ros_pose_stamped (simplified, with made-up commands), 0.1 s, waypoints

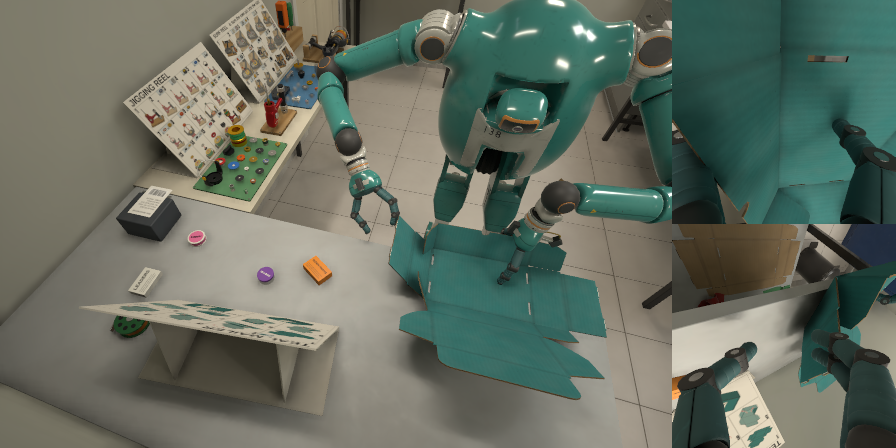R 410 -276 854, 56 54 -63, -26 83 49, 60, tips 0 -39 145, 12 38 147, -12 39 147. L 387 53 790, 12 -21 -97, 99 4 12, 109, tips 0 64 145, 12 -62 146, -12 -63 147. Base. Camera 1007 -167 1580, -60 -23 -77, -32 95 -4
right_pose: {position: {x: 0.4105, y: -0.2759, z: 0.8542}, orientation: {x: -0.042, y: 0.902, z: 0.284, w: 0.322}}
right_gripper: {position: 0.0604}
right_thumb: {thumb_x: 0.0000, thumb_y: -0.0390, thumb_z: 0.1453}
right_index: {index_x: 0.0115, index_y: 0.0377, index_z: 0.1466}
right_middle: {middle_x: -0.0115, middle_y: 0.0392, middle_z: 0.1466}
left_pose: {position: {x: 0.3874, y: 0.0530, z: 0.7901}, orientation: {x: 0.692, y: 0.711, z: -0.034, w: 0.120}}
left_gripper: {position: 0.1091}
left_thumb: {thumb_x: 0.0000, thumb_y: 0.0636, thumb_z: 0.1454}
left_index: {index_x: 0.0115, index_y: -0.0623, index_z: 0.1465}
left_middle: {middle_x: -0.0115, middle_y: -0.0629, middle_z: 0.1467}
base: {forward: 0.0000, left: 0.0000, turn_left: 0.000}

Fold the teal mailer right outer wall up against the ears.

right_pose: {position: {x: 0.4114, y: -0.2844, z: 0.8460}, orientation: {x: -0.043, y: 0.902, z: 0.283, w: 0.323}}
right_thumb: {thumb_x: 0.0000, thumb_y: -0.0381, thumb_z: 0.1450}
right_index: {index_x: 0.0115, index_y: 0.0376, index_z: 0.1462}
right_middle: {middle_x: -0.0115, middle_y: 0.0382, middle_z: 0.1466}
left_pose: {position: {x: 0.3831, y: 0.0542, z: 0.7822}, orientation: {x: 0.687, y: 0.718, z: -0.048, w: 0.101}}
left_gripper: {position: 0.0945}
left_thumb: {thumb_x: 0.0000, thumb_y: 0.0474, thumb_z: 0.1473}
left_index: {index_x: 0.0115, index_y: -0.0623, index_z: 0.1475}
left_middle: {middle_x: -0.0115, middle_y: -0.0625, middle_z: 0.1465}
base: {forward: 0.0000, left: 0.0001, turn_left: 0.000}
